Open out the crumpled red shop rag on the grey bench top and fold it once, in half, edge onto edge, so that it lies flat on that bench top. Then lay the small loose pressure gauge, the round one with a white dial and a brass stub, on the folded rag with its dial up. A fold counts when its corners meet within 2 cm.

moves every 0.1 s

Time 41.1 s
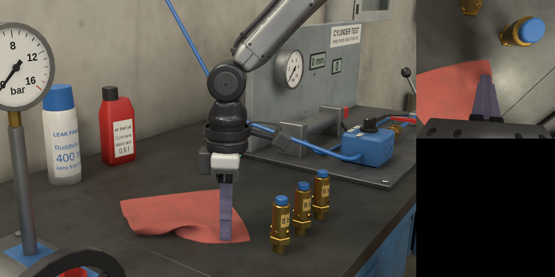C516 R503591412500600500493500400000e557479408

R505495478500484500500
R503487482500487500500
R499472487500493500500
R496463491
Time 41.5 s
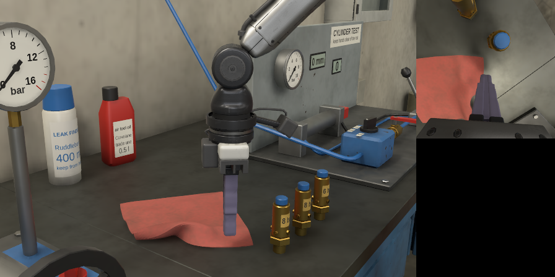C516 R504583405500600501509501400000e561476404

R494469491
R493482490
R495492494
R498498498
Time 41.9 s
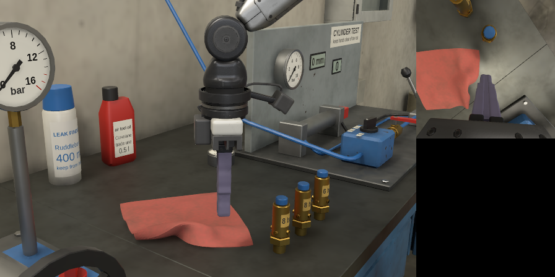C516 R502576402500600501508501400000e564474402

hold
hold
R492501504499500500510
R483502509499501500521
R474502513500501500500
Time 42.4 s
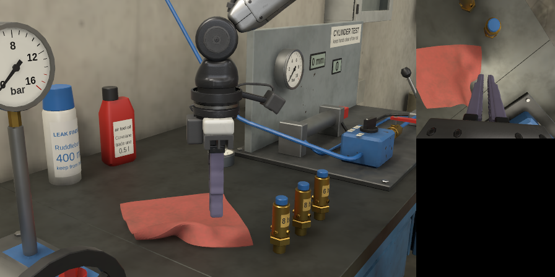C516 R498576404500600500508500400015e560476403

R466503517501501500522
R461504519
R462506519500502500509
R470510515
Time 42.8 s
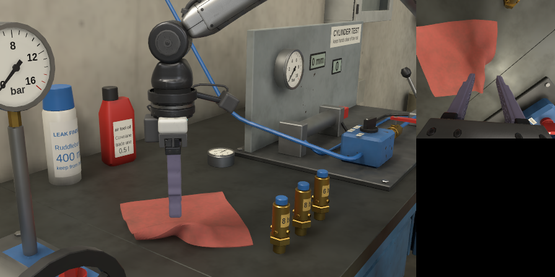C516 R482578411501600500506500400044e547483407

R479515510
R488519505
R495522502
R499521501
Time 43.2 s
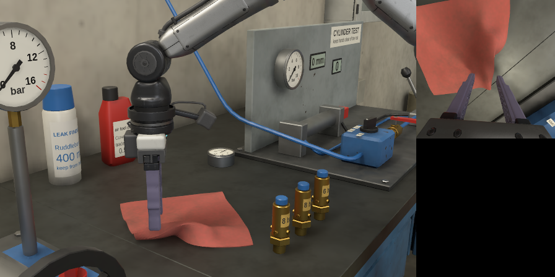C516 R476586414500600500505500400044e540489408

R501517500
R500509500
hold
hold
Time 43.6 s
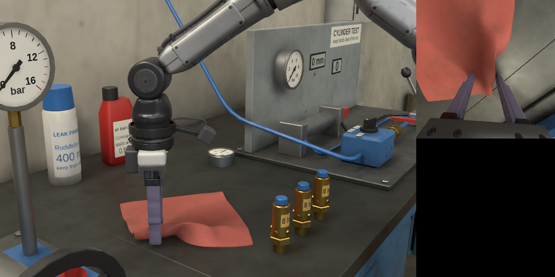C516 R476591414500600500505500400044e538491409

R500500500500500500489
hold
hold
hold
